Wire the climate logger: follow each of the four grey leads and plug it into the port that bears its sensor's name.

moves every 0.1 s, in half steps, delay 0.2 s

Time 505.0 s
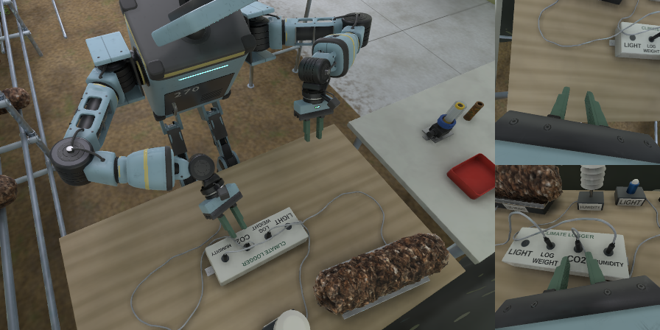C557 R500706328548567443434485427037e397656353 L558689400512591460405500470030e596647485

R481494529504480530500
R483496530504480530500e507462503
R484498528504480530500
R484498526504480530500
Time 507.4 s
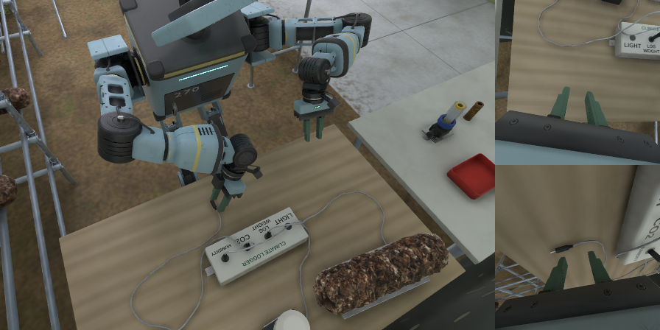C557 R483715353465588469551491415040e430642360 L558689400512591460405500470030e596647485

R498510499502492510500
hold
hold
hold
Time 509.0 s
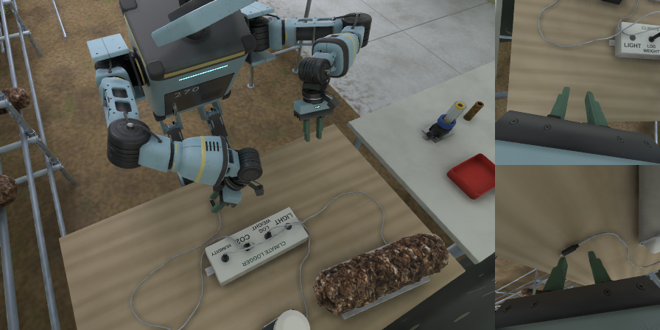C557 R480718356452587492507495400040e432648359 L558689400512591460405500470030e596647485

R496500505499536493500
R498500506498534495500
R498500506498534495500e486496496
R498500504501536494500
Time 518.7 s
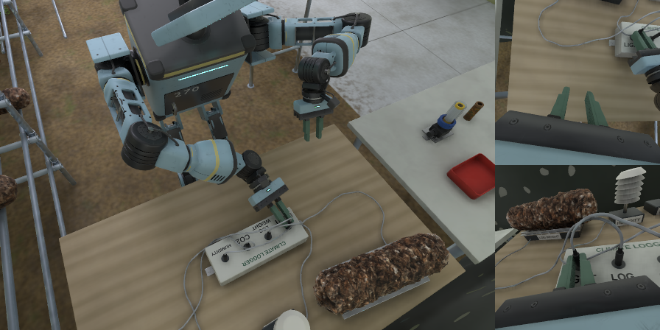C557 R538710335558533426421501439010e440654362 L558689400512591460405500470030e596647485

hold
hold
R500532500
hold
R500530500
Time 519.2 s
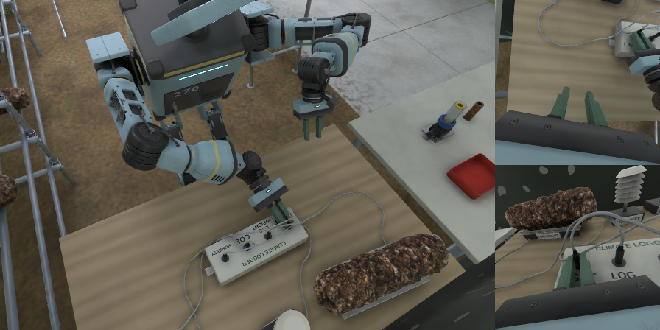C557 R538711335558533425421501439010e440655362 L558689400512591460405500470030e596647485

R500520500505500504500
R500508500
R500502500504498502500
R500498500
R500496500500500500500
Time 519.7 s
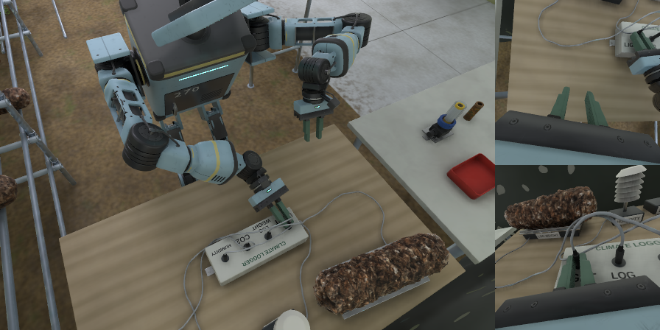C557 R538711335558534426421501439010e440655362 L558690400512591460405500470030e596647485

hold
hold
R500496500498500499520
hold
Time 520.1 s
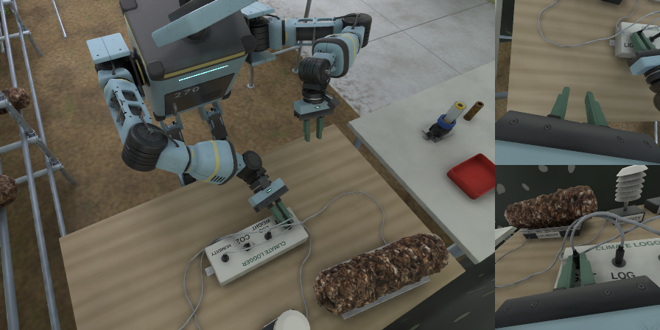C557 R538711335558535426421500439010e440655362 L558689400512591460405500470030e596647485

hold
hold
hold
hold
hold
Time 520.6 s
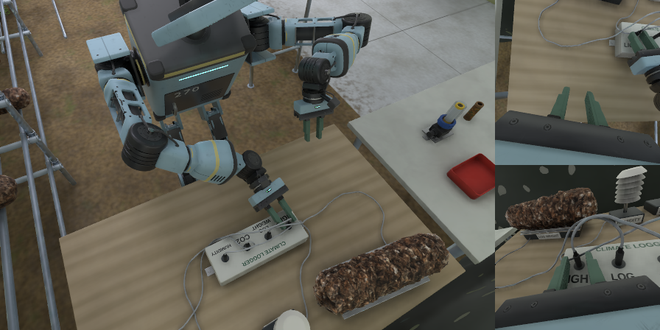C557 R538711335558534426421500439030e440654362 L558689400512591460405500470030e596647485

R491496511
R482490523502500501500
R476486531512500507500e486470496
R470486535520500515500e484456497
R470486539524500519500e482448501 Le498496499
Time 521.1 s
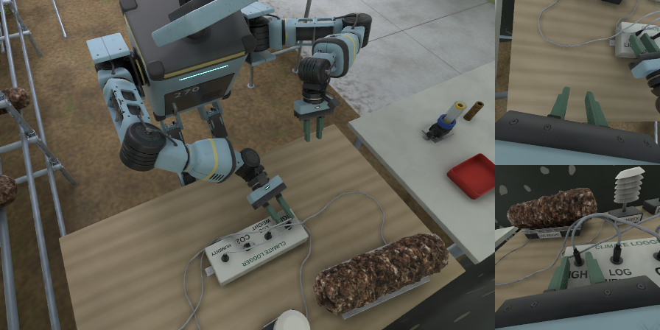C557 R535709338558536426421501439030e438651361 L558689400512591460405500470030e596647485

R470486539527502523500
R472482534527502523500
R473490532530500522500
R477484529528500521500
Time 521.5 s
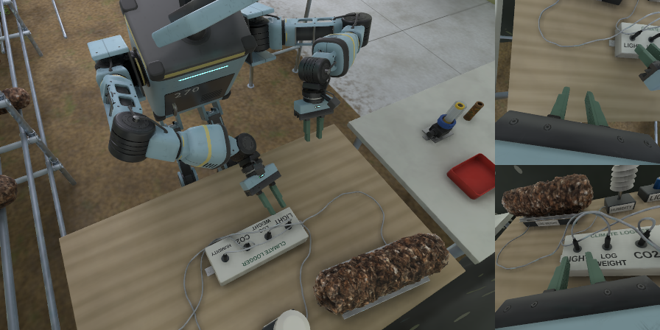C557 R529706347550557435421500439030e434640362 L558689400512591460405500470030e596646485

R477480527528500521500
R480480526527500523500
R482482523527502523500
R486482518526502520500e501482507
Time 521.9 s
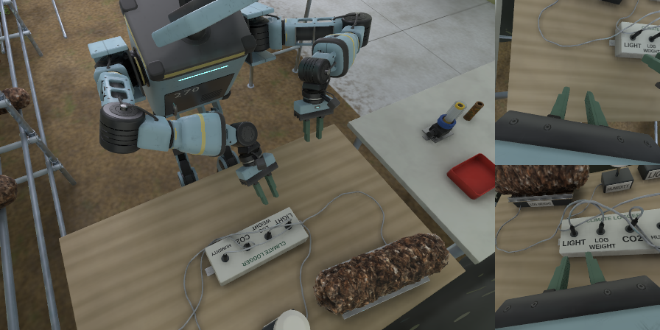C557 R523702353540577450421500439030e431634362 L558689400512591460405500470030e596646485

R489484515521500516500
R493488510515500511500
R498494506510500507500
R499498502
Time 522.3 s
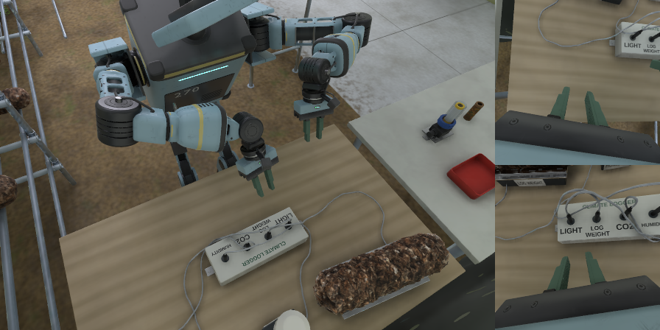C557 R521698357528589464421500439030e431632363 L558689400512591460405500470030e596646485

R499500502
hold
hold
hold
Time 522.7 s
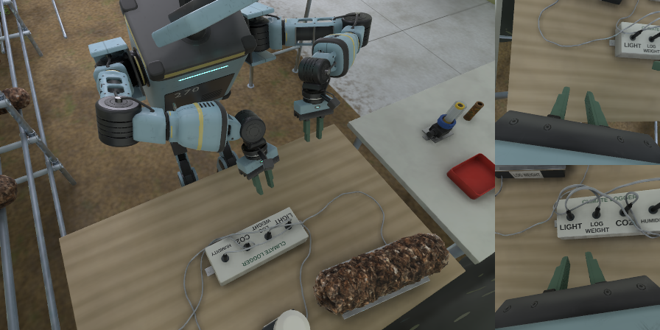C557 R520697358526591467421501439030e431632363 L558689400512591460405500470030e596646485

hold
hold
hold
hold
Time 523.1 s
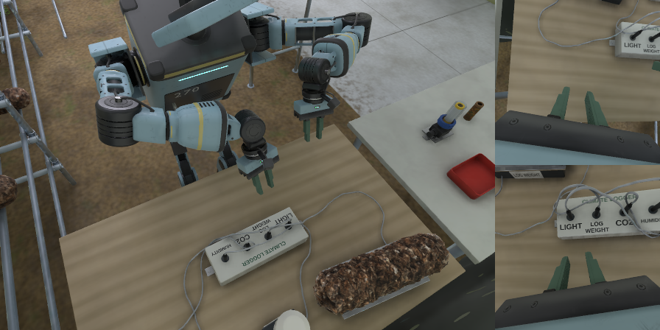C557 R520697358526591467421501439030e431632363 L558689400512591460405500470030e596646485

hold
hold
hold
hold
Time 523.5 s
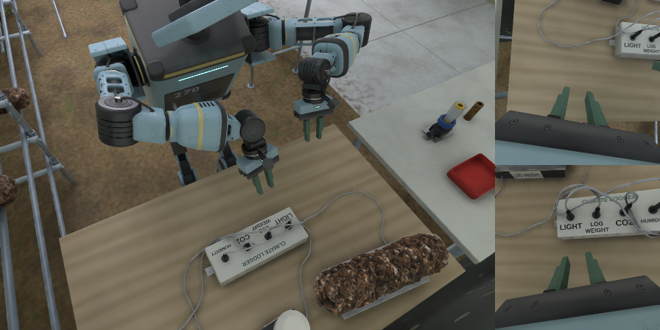C557 R520697358526591467421501439030e431632363 L558689400512591460405500470030e596646485

done
